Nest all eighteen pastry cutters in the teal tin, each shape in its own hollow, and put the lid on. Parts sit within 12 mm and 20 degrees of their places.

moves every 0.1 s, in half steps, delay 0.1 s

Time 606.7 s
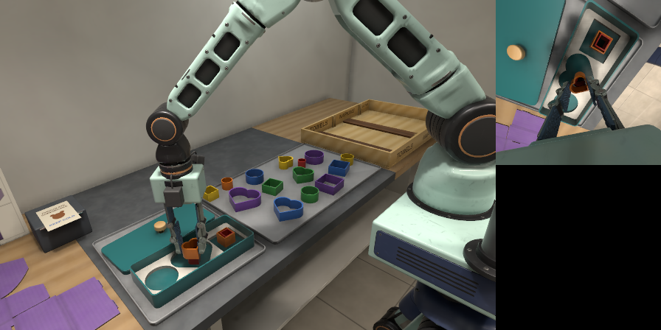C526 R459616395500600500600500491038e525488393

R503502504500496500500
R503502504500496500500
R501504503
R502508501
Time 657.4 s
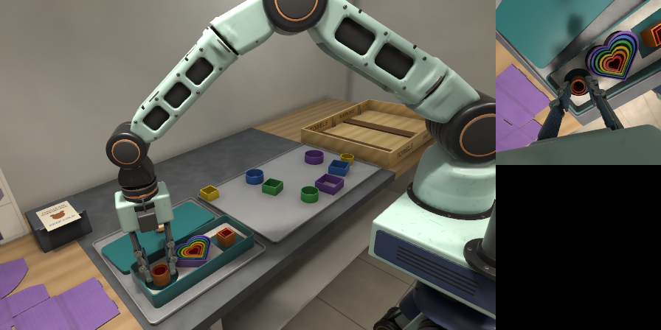C526 R444620382500600500593500537035e516499391

hold
hold
R500500500501500498512
hold
R500500500500500500500
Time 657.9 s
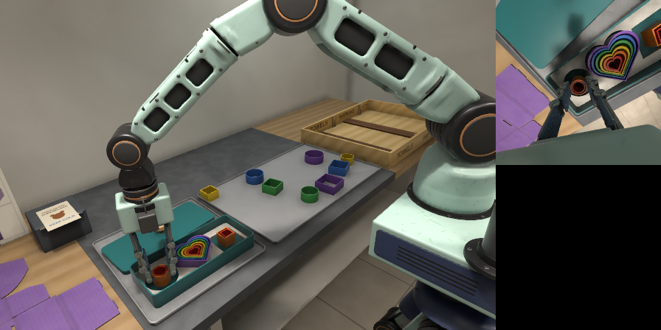C526 R444620382500600500593500537035e515499391

hold
hold
hold
hold
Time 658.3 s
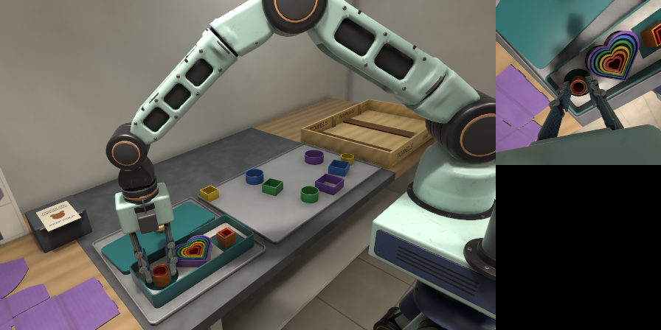C526 R445620382500600500593500537036e516499391

hold
R500498500
R500484500
R502466501e514484509
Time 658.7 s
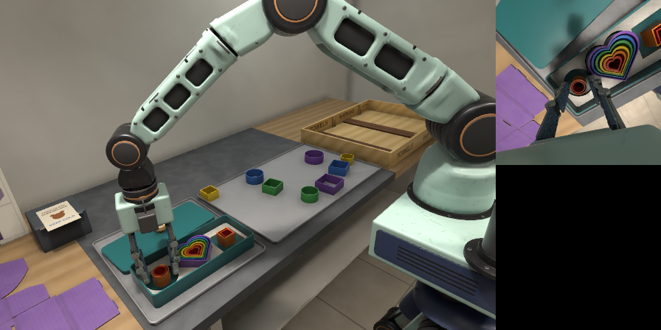C526 R445620382500600500593500537047e516498391

R509444509
R523434522500502500507
R550450548
R579476576500502500500
